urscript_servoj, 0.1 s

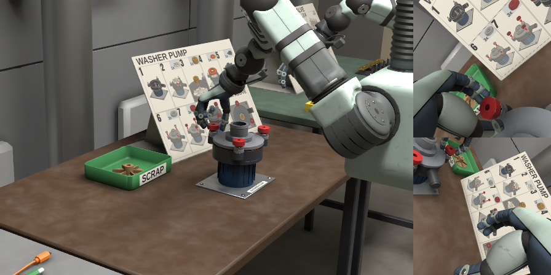R joints 154 73 59 127 70 -18 -59, 406 -264 203, -3 2 -100, 87 49 -2, 60, tips 13 3 105, 20 76 106, 5 76 105, -9 34 55. L joints 138 2 55 106 56 -3 14, 500 10 138, -2 -1 -100, -100 -6 2, 34, tips 12 -16 104, 20 -63 105, 5 -63 105, -9 -34 55. Torso joints 657. Base. Camera -331 1405 643, 49 -81 -32, -85 -53 3
servoj([2.6800, 1.2771, 1.0326, 2.2123, 1.2154, -0.3128, -1.0246]) # right
rq_move(66) # right
set_thumb([0.013, 0.003, 0.105]) # right
set_index([0.020, 0.076, 0.106]) # right
set_middle([0.005, 0.076, 0.105]) # right
set_ring([-0.009, 0.034, 0.055]) # right
servoj([2.4003, 0.0407, 0.9667, 1.8483, 0.9764, -0.0457, 0.2374]) # left
rq_move(147) # left
set_thumb([0.012, -0.016, 0.104]) # left
set_index([0.020, -0.063, 0.105]) # left
set_middle([0.005, -0.063, 0.105]) # left
set_ring([-0.009, -0.034, 0.055]) # left
set_torso([0.657])
set_base([0.000, 0.000, 0.0000])

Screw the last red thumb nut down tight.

servoj([2.6792, 1.2748, 1.0332, 2.2130, 1.2137, -0.3124, -1.0218]) # right
rq_move(65) # right
servoj([2.3727, -0.1871, 0.9691, 1.6222, 1.2419, -0.2768, 0.6243]) # left
rq_move(176) # left
set_thumb([0.012, -0.021, 0.104]) # left
set_index([0.020, -0.059, 0.105]) # left
set_middle([0.005, -0.058, 0.105]) # left
set_base([0.000, 0.000, 0.0002])
